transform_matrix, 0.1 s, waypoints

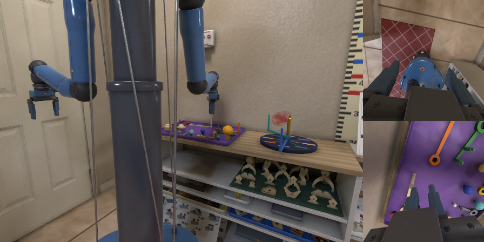R 462 -455 119, 0 0 -100, -99 14 0, 22. L 281 451 165, 2 3 -100, 76 -65 0, 94. Base. Camera -783 -60 339, 97 -15 -21, -16 -99 -1
right matrix: -0.136 -0.991 -0.003 0.462 -0.991 0.136 -0.001 -0.455 0.002 0.003 -1.000 0.119; gripper: 0.022
left matrix: 0.645 0.763 0.020 0.281 0.763 -0.646 0.026 0.451 0.033 -0.001 -0.999 0.165; gripper: 0.094
base: 0.000 0.000 0.000

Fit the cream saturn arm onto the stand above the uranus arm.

right matrix: -0.377 -0.926 0.003 0.510 -0.926 0.377 0.005 -0.414 -0.006 -0.001 -1.000 0.110
left matrix: 0.644 0.765 0.019 0.281 0.764 -0.644 0.028 0.451 0.034 -0.003 -0.999 0.165
